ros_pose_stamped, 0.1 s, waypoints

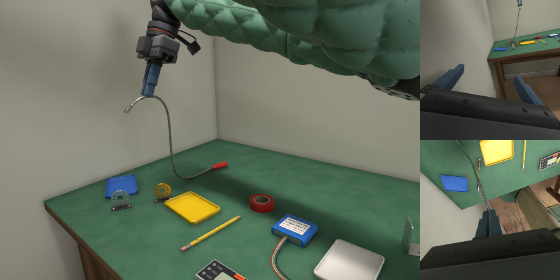R 593 -414 1101, -16 34 -93, -90 -44 0, 5. L 408 172 909, 69 -72 -7, -67 -60 -43, 110. Camera -65 -431 1171, 94 -18 -29, -20 -98 -5
right_pose: {position: {x: 0.5932, y: -0.4137, z: 1.1006}, orientation: {x: -0.832, y: 0.520, z: 0.162, w: 0.102}}
right_gripper: {position: 0.0046}
left_pose: {position: {x: 0.4078, y: 0.1723, z: 0.9090}, orientation: {x: 0.593, y: -0.430, z: 0.670, w: 0.123}}
left_gripper: {position: 0.1100}

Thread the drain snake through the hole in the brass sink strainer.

right_pose: {position: {x: 0.6031, y: -0.4135, z: 1.1039}, orientation: {x: -0.855, y: 0.482, z: 0.166, w: 0.094}}
right_gripper: {position: 0.0002}
left_pose: {position: {x: 0.4078, y: 0.1722, z: 0.9087}, orientation: {x: 0.592, y: -0.430, z: 0.670, w: 0.124}}
